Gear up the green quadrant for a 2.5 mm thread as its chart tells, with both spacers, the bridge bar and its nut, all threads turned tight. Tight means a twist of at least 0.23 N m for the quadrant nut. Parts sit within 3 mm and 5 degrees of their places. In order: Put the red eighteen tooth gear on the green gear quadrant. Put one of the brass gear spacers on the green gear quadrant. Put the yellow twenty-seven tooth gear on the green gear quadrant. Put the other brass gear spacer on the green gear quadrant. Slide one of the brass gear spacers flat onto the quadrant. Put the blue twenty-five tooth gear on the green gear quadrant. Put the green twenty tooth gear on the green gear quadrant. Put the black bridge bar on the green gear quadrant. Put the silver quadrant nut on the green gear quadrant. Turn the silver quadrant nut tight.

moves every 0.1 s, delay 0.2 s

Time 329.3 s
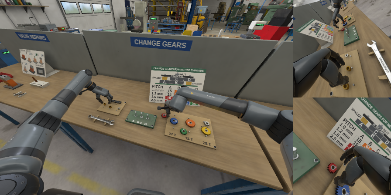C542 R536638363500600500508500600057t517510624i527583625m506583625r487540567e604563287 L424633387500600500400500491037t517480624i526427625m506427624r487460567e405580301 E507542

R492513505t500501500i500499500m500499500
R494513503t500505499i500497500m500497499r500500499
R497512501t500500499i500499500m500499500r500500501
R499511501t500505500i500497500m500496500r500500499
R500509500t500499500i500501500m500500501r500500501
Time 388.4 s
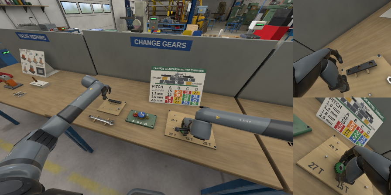C542 R559642331500600500526500597036t517520624i526573625m506572624r487540558e622556264 L424630401500600500493500400024t518482608i526426609m506456575r487460567e401592289 E507542

R488463505500498500500
R475472511499497500500r500501499
R461484517499497501500
R454494521500498500500e476512542
R453498522500498500500e472510542
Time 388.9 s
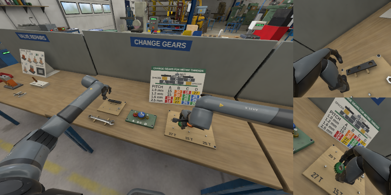C542 R551627335500600500522500597036t517520624i526573625m506572624r487542557e621551266 L424630401500600500493500400024t518482608i526426609m506456575r487460567e401592290 E507542

R453499521500497500500e468510539
R454499520501497500500e467513534
R454499519501497500500e465512531
R454499519500497501500
R456500519500497501500
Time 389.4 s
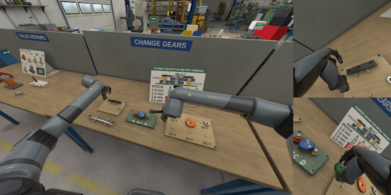C542 R526626347500600500518500598036t517520624i526573625m506572624r487542557e605557288 L424631401500600500493500400024t518482608i526426609m506456575r487460567e401592289 E507542

R460500518
R467503514501498500500
R475506511
R485509507
R493508503
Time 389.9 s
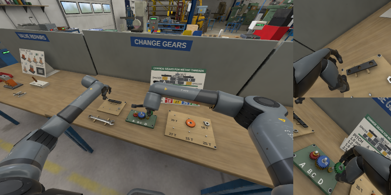C542 R505627356500600499513501599036t517520624i526573625m506572624r487542557e586561300 L424631401500600500493500400024t518482608i526426609m506456575r487460567e401592289 E507542

R498506501
hold
R500501500
hold
hold
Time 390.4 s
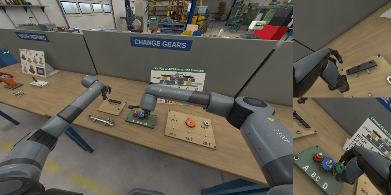C542 R501631358500600500513500599036t517520624i526573625m506572624r487542557e581563302 L424630401500600500493500400024t518482608i526426609m506456575r487460567e401592289 E507542

hold
R501500499500499500500
R502501499500497500500
R503502499500496500500
R503503499500496500500
R502504499
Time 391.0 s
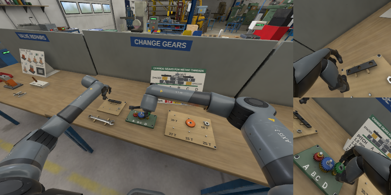C542 R502631357500600500510500599036t517520624i526573625m506572624r487542557e582563301 L424631401500600500493500400024t518482608i526426609m506456575r487460567e401592289 E507542

R501504499
R500504500
R500504500
R500504500
R500505500
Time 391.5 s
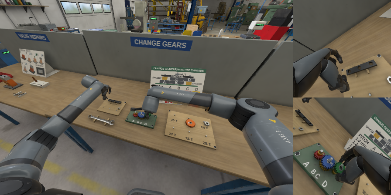C542 R502634357500600500508500600036t517520624i526573625m506572624r487542557e583564301 L424631401500600500493500400024t518482608i526426609m506456575r487460567e401592289 E507542

R500505500
R500505500
R500504500
R500504500
R500505500
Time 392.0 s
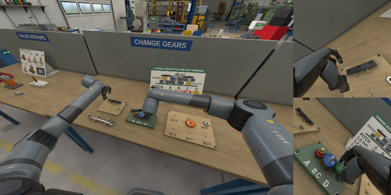C542 R502636357500600500508500600036t517520624i526573625m506572624r487542557e582565301 L424630401500600500493500400024t518482608i526426609m506456575r487460567e401592289 E507542

R500505500
R500505500
R500504500
R500503500
hold
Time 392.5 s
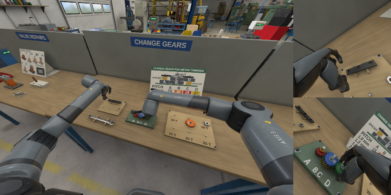C542 R502639357500600500508500600036t517519624i526573625m506572624r487542557e582566301 L424630401500600500493500400024t518482608i526426609m506456575r487460567e401592289 E507542

hold
Rt502511498i500494499m500496499r500501500 L506508500t500497500i500502500
Rt501504500i500498500m500499500r500501500 L511515500t500495500i500505500
R501500500t500499500i500501500m500501500r500499500 L514519500
Rt500499500i500501500m500501500r500499500 L516521501i500504500
R500500500t500498500i500502500m500502500 L516522500500501500500
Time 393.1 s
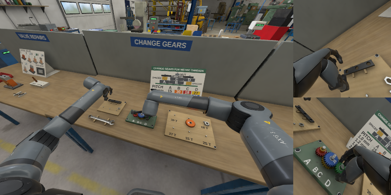C542 R502640357500600500508500600037t517519624i526573625m506572624r486543557e582567301 L426634401500600500493500400021t518479608i526428609m506456575r487460567e402594289 E507542

R500499500t500498500i500502500m500503500 L516520500t499502500i500501500
Rt500495500i501506500m500506500r500500502 L512520500t500500499i500503499m500500499r500500499
Rt500491500i501510500m500510500r500499505 L508517500500500500500t499500500i500500501m500500499r500501500
Rt500493500r500499505 L503513499i500501500r500501500
Rr500499506 L501508500t500497500i500503500m500500499r500500499
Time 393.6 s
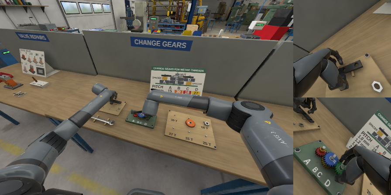C542 R502639357500600500508500600045t517515624i526577625m506576625r487542557e582567301 L435645401500600500493500400017t517478607i526432608m506456575r487460567e407598290 E507542

Ri500501499r500499505 L500504500t500499500i500499500m500500501r500499500
Rr500500504
Lr500500501
Rr500500501
Li500498501
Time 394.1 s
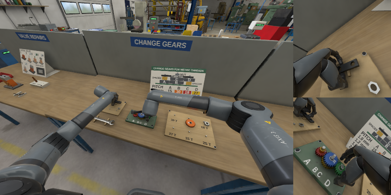C542 R502639357500600500508500600059t517509624i527585625m506584625r487540565e582567301 L435649401500600500493500400014t517475607i526433608m506456575r487460566e409599290 E507542

L499498500
L499494500t500500501
L500494500
hold
Li500501500
hold
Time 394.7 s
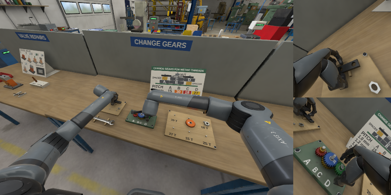C542 R502639357500600500508500600060t517508624i527585624m506584625r487540566e582567301 L435647401500600500493500400016t517476608i526431609m506456575r487460567e408599290 E507542

Lt500497500i500503500
Lt500495500i499505500
L500499500i499505500
Lt500502500i499505500
Lt500503499i499505500
Lt501496497i500506497m500500499r500500499
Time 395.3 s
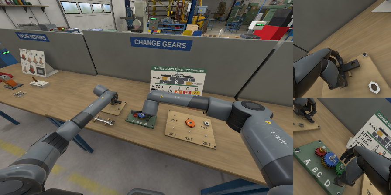C542 R502639357500600500508500600060t517508624i527585624m506584625r487540566e582567301 L435647401500600500493500400010t517472608i526436609m506456575r487460567e408599290 E507542

Lt502487495i499511493m500500497r500500497
Lt503481492i499515490
L500499500t502483493i499514491m500500497r500500497
Lt503482493i499516491m500500497r500500497
Lm500500497r500500497
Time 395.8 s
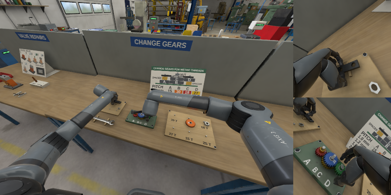C542 R502639357500600500508500600060t517508624i527585624m506584625r487540566e582567301 L435647401500600500493500400007t517471607i525440608m506456573r487460565e408599290 E507542

Lm500500497r500500497
Lm500500497r500500497
hold
L500498499m500500497r500499497
hold
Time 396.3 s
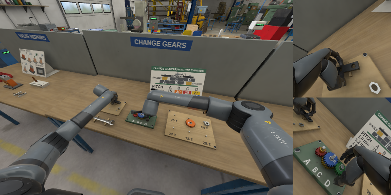C542 R502639357500600500508500600060t517508624i527585624m506584625r487540566e582567301 L435647401500600500493500400006t515470607i525440608m506456568r487460560e408599290 E507542

Lt506483492m500500497
Lm500499498r500499499
hold
R500497500 L500498500
R500491499 L500494500
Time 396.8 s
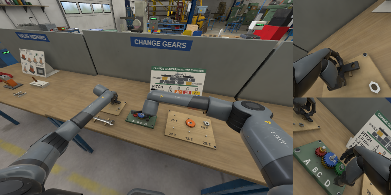C542 R502639357500600500508500600060t517508624i527585624m506584625r487540566e582567301 L435647401500600500493500400006t515470607i525440608m506456564r487459557e408599290 E507542

R500482499 L501486500
R501473499 L501478500
R509469498 L503469498
R523470496e524487491 L509461494e491489502
R537478494 L520466486
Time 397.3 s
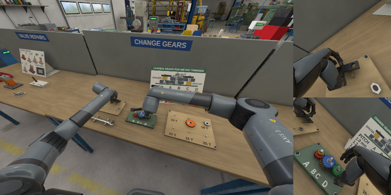C542 R503632357500600500508500600060t517508624i527585624m506584625r487540566e583563301 L435641401500600500493500400006t516470607i525440608m506455564r487458557e407597290 E507542

R548487492500501500500 L534479477
R553493491 L543491471
R554495492499501500500 L546497469
R554495492499502500500 L546500468
R553495492 L547500469499500500500
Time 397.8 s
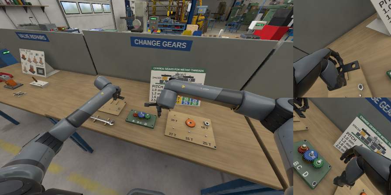C542 R523622354500600501509499600060t517508624i527585624m506584625r487540566e601556291 L448627392500600501493501400006t516470607i525440608m506455564r487458557e405597288 E507542

R551495492500501500500 L546501469
R549495492 L547501469
R543496493500501500500 L545500469e514509502
R535497495 L541500472
R525497496499501499500 L535501476
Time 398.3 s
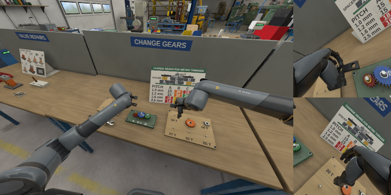C542 R551619350499600500511500599060t517508624i527585624m506584625r487540566e618549271 L473627374500600500493500400006t516470607i525440608m506455564r487458557e411604286 E507542

R517498498 L530503480
R510499499 L522505485
R506500499500500500500 L514506490
L507506495
L502504498
